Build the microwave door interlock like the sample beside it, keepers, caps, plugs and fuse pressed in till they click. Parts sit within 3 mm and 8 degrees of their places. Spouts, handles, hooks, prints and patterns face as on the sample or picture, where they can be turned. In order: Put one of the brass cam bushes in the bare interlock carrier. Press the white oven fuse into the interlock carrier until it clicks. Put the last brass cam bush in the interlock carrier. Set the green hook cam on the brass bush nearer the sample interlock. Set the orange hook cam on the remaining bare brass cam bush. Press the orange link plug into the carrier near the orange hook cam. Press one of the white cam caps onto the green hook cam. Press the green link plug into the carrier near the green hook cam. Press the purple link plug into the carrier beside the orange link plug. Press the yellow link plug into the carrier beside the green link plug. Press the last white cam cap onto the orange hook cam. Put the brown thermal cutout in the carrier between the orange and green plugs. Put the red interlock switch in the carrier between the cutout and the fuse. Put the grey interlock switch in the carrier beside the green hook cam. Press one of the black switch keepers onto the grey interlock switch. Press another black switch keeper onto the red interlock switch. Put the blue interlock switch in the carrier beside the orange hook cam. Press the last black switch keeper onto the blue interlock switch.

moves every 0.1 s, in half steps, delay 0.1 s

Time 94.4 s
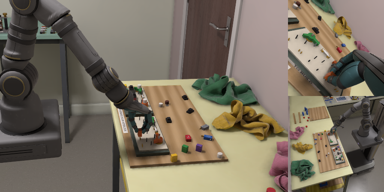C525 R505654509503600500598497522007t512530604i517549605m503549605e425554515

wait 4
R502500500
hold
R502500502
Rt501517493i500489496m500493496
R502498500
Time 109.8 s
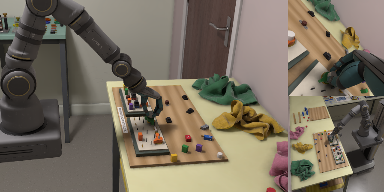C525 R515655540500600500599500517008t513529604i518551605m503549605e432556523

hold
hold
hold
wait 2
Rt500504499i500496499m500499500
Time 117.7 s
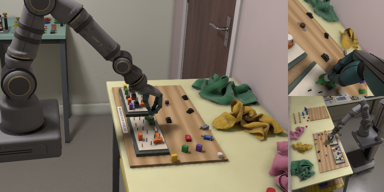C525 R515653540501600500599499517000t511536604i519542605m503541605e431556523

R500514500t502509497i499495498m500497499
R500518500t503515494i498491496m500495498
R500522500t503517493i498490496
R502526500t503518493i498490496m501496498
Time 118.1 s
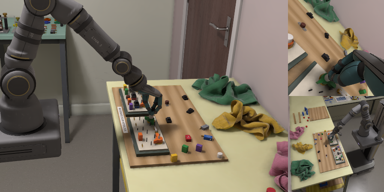C525 R515653540501600500599499517000t511536604i518539604m503539604e431556523

R504528500
R504530500
hold
R504528500
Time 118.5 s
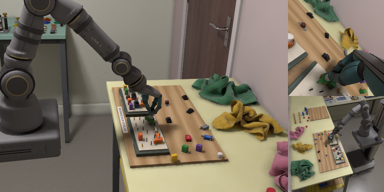C525 R515653540501600500599499517000t511537604i518539604m504540604e432556523

R504522500
R504514500
R504506500
R504500500
R502494500
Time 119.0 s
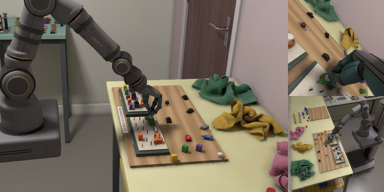C525 R515653540500600500599500517000t511537604i518539604m504540605e431556523

R502490500t504516493
Rt504513494i498492496
hold
Rt504515494i499491496
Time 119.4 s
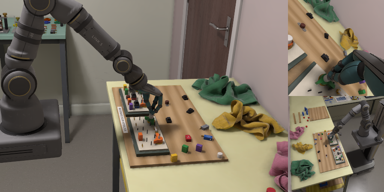C525 R515652540500600500599500517000t510538603i516540605m504542605e430556523

Ri501490496m500494497
hold
R505496493500496500500t504512494i499492496m501495497
R512488481500484502500t502501498i499502500m500503499
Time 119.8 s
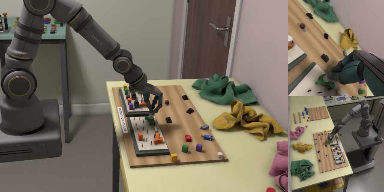C525 R515652540500600500598500517000t511540603i519538604m503542605e430555522

R523480468500472502500t501487501i501514502m500511500e512504461
R540480442500462500500t501482501i503518502m499514500e525510449
R554482422500456498500t501483502
R568488401502452498500i500508500
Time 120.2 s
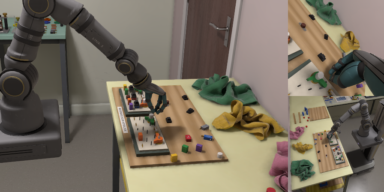C525 R520649533499600500594501533012t511528604i520552606m503553605e434557514

R575494390502452500500t500496500m500502500
R577502386500452500500t501499500i498501499m501500500
R575510388500454498500i499500500
R566522399500454498500t501500501i499500500
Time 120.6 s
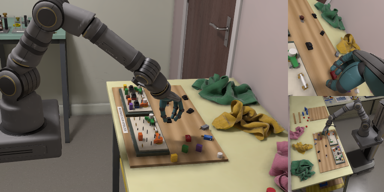C525 R533648514499600500580500560022t512522604i519556605m503557605e447566502

R555536412500454498500
R538544438500454500500
R522546464500456500500
R511532485500470498500
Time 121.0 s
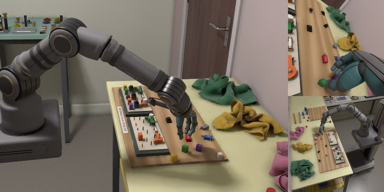C525 R542654500500600501560500580022t512522605i518556605m504557605e459581493

hold
R502504500498496498500
hold
hold
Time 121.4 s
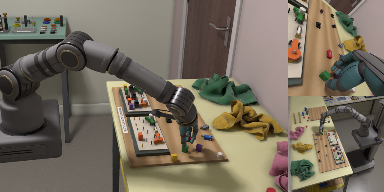C525 R543657499500600500552500586022t512522605i518556605m504557605e460584492

R497502506500506500500
R491508511500510500500
R491514511500510502500
R495516507
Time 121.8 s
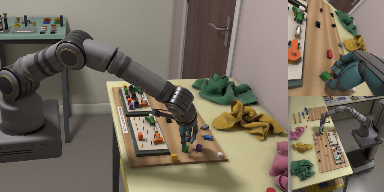C525 R542658500500600500555500584022t512522605i518556605m504557605e459582492

R500518502
R500518502
R500512500
hold
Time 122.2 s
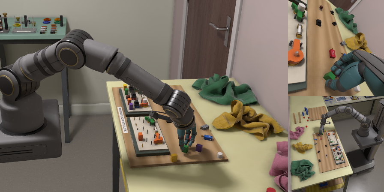C525 R542662500500600500556500583022t512522605i518556605m504557605e460583492

hold
hold
Rt500506500i500494500m500495500
hold
Rt500506500i500494500m500495500
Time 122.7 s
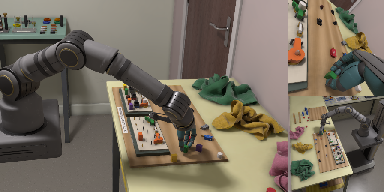C525 R542662500500600500556500583014t512526605i518552606m504553605e460583492

Rt500506500i500494500m500495500
Rt500506500i500494500m500495500
Rt500502499i499498499m500499499
Rt501509497i499494498m500498499
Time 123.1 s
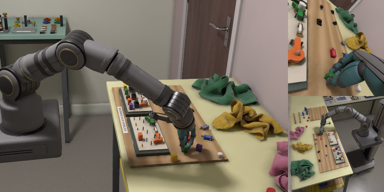C525 R542662500500600500556500583009t512528606i518549606m503550606e460583492

Rt502517494i499490496m500496498
Rt503521491i499487494m500494497
Rt502520492
Ri499486494m500493497
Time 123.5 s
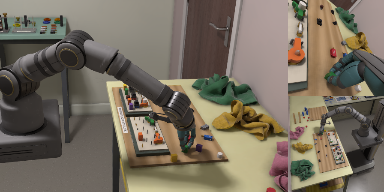C525 R542662500500600500556500583007t512530604i517549605m503550605e460583492

hold
hold
R500494500
R500488500
R500472500
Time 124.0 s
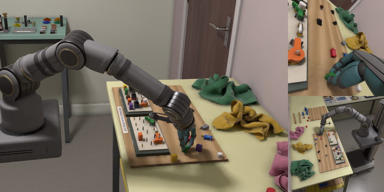C525 R542662500500600500556500583007t512530604i518549605m503550605e460583492

R498458502500502498500
R489440509502514498500
R474430521502528500500
R452434539502538500500
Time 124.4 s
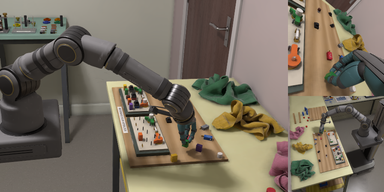C525 R541654501501600500560499580007t512530604i518549605m503550605e455576494

R431448557502542500500
R416470569502542500500
R409484572500542500500
R407496574500540500500
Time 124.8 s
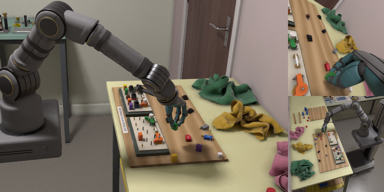C525 R529645511502600501578498562007t512530604i518549605m503550605e439561503

R405500574500540500500
R407508572502542500500
R410514567502542500500
R422524560502542500500
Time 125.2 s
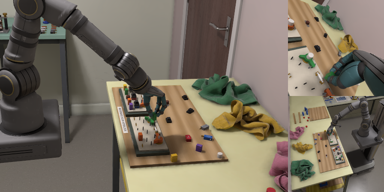C525 R512645524503600501592497540007t512530604i518549605m503550605e423554514

R438532546500538500500
R463536530500528500500
R483536514500516500500
R496532504
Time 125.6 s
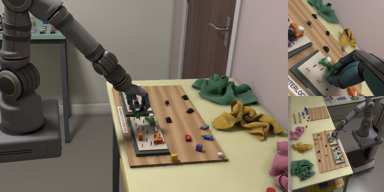C525 R502651532504600501598496520007t512530604i518549605m503550605e418553518

R500522500500502502500
hold
hold
hold
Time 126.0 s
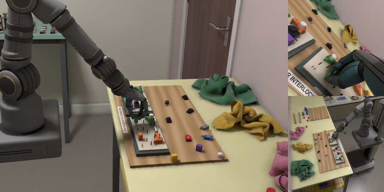C525 R502654532502600500598498518007t512530604i518549605m503550605e420553517

hold
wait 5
R502504498
R502506498500498498500
R502508498e509500493
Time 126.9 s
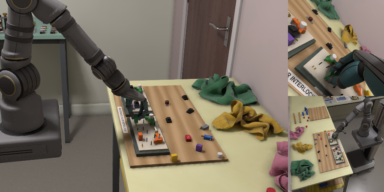C525 R502655532503600500598497518007t512530604i518549605m503550605e420554517

R500510498e512498495
R500512498e521492494
R500518498e520500498
R500518498500500500500e514502501
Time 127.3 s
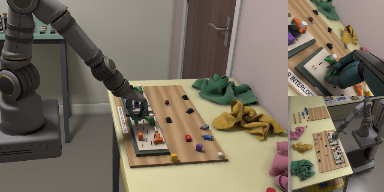C525 R502656532503600501598497519006t512530604i518549605m503550605e422553517

R500514498e510502503
hold
hold
hold
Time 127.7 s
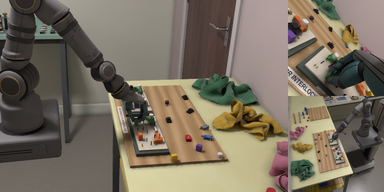C525 R502657532504600501598496519006t512530604i518549605m503550605e423553517

hold
R502510498t503527487i499480491m501490495
R500514498t504531484i498478489m501488495
R500516498t504532483i499477489
R500518496m501489495
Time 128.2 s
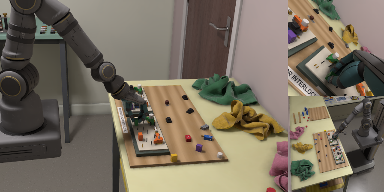C525 R502658532504600501598496519006t512530604i518548605m503549605e424554517

R500518498i498478489
R500520498
R500520498
hold
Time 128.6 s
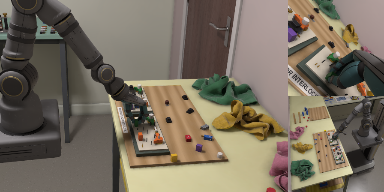C525 R502658532505600501598495519005t511530604i518548605m503549605e424554518

R500514498
R500510498
R500506498
R500502498
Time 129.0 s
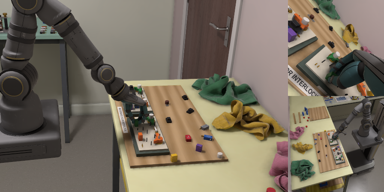C525 R502658532504600501598496519005t511530604i518548605m503549604e424554518

hold
hold
hold
hold
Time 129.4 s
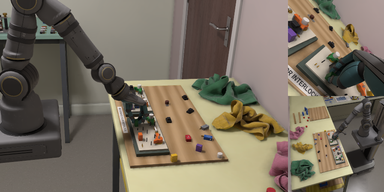C525 R502658532504600501598496519007t511530605i518548606m503550605e424554518

Rt503518494i499489496m501494498
Rt499500500i500499500m500499500
Rt500499500i500501500m500501500
Rt500499500i500501500m500502500
Rt500499499i500502499m500502499
Rt500498500i500502500m500502500
Rt501493500i500507500m500507500
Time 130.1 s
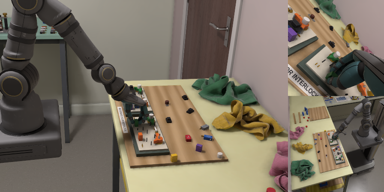C525 R502659532503600501598496519011t511528604i518551605m503552605e424554517

Rt501495500i500506500m500506500
Rt501497500i500504500m500503500
Rt501499500i500501500m500499500
hold
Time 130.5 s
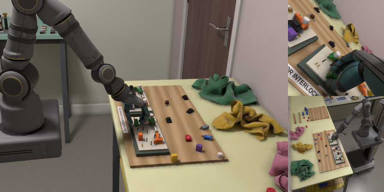C525 R502659532503600501598496519021t513522604i518557606m503556605e424554517

Rt501500500
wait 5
Re499500510
hold
Re499500514
hold
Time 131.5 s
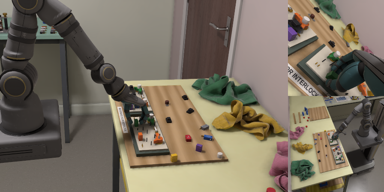C525 R502659532503600501598497519021t513522604i518557606m503556605e424554519

Re499500514
hold
Re497500514
R500490500500500502500
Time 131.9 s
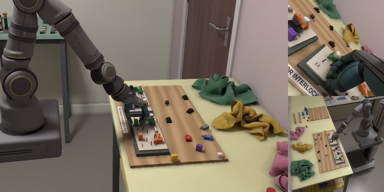C525 R502659532503600501598496519021t513522604i518557606m503556605e424554521

R500480502500498502500
R502470500500498500500
R506468497500496500500
R527462485500486500500e497498490
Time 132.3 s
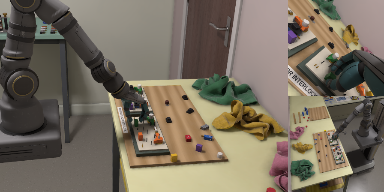C525 R502655533504600501598496520021t513522604i518557606m503556605e421553519

R555458466500474502500e518508498
R581464448498462502500
R598472432496456504500
R606488433498456502500
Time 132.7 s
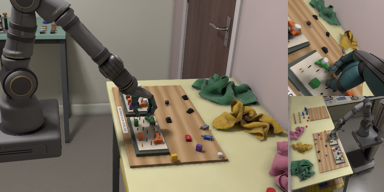C525 R512649527503600501594497535021t513522604i518557606m503556605e428555520

R610496435498456500500
R610498435500458500500
R608500435500456500500
R608504435500456500500
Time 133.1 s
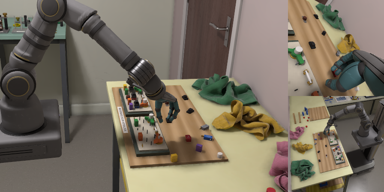C525 R531648515501600501581499559021t513522604i518557606m503556605e449566520

R606510437500456498500
R597522444500458498500
R582534454500458498500
R557540468498458498500
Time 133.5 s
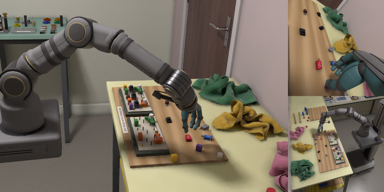C525 R549650504500600501562499578021t513522604i518557606m503556605e467587510

R532542481498458498500
R513530493500468498500
hold
hold
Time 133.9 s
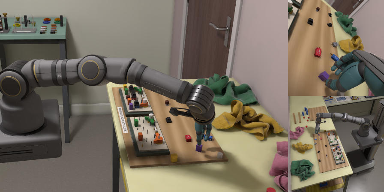C525 R554657501500600500543500590021t513522604i518557606m503556605e473606501

hold
R502500500
hold
hold
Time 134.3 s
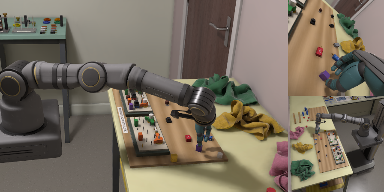C525 R555657501500600500542499591021t513522604i518557606m503556605e473607501

hold
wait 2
R497502506500508500500
R491508511500514500500
R489512511
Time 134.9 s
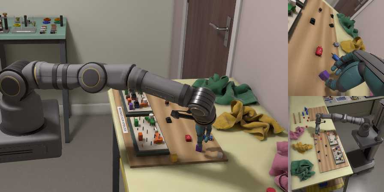C525 R555658501500600501544499590021t513522604i518557606m503556605e472602503

R493516507
R496518500
R500518500
R500512500
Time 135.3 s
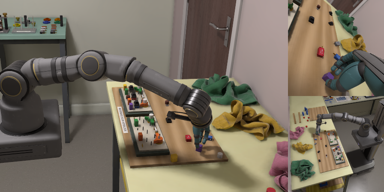C525 R553661502500600500547499588021t513522604i518557606m503556605e472599505

hold
R500500500500502500500
hold
hold
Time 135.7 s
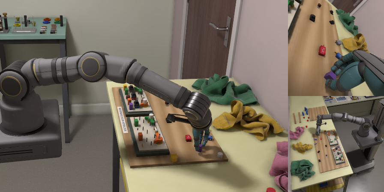C525 R553662502500600500548499588021t513522604i518557606m503556605e472599505

hold
Rt500503500i500497500m501498500
Rt500505500i500494500m501496500
Ri500494500m500496500
Rt500505500i500494500m500496500
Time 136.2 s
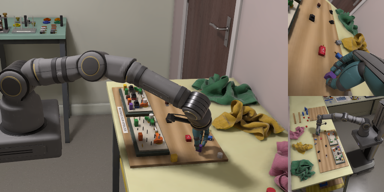C525 R553662502500600500548499588013t513526604i518552606m504553605e472599505

Rt500504500i500494500m500496500
Ri500494499m500496500
Rt500501499i500497499m500501500
Rt501509497i499494498m500499499
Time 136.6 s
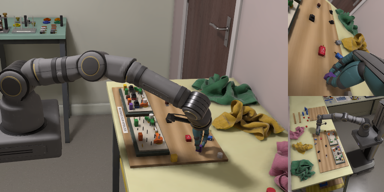C525 R553662503500600500548499588009t513527605i518548606m503550605e472599505

Rt502517494i499491496m500497498
Rt502520493i499487495m500494498
Rm500494498
hold
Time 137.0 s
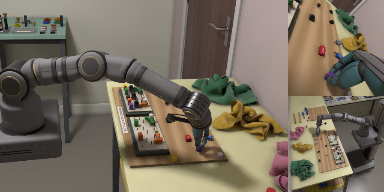C525 R553662502500600500548499588007t512529604i518548606m503550605e472599505

hold
R500494500t503518493i498487494
R500488500
R500472500
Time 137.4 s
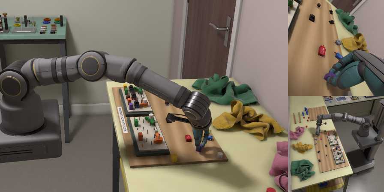C525 R553661502500600500548499588007t512529604i517548605m503550605e472599505

R498458500500502500500
R492444499500514500500
R480440498500528500500
R457442496500538500500e452392545
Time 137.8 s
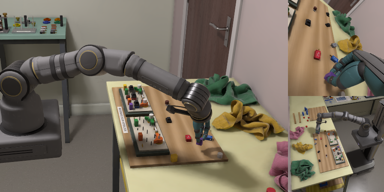C525 R552653502501600500554499584007t513529604i516548605m503549605e469591507

R435450494500542500500
R419464494502544500500
R411476493502544500500
R407490493502544500500
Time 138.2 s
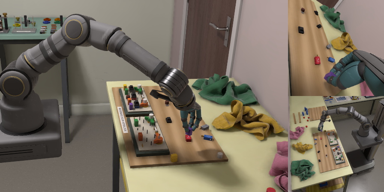C525 R540645501502600501575498567007t513529604i516548605m503549605e456571514

R407496493500542500500
R407502493500542502500
R407506493500542502500
R409510495502544502500
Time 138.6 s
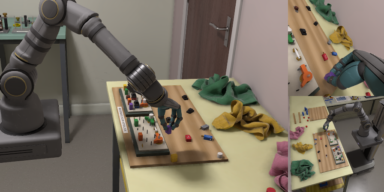C525 R523645500503600501589497545007t513529604i516548605m503549605e440559517

R415514494502544500500
R429522495500542500500t501518493
R445530495500540500500
R466538497500530502500
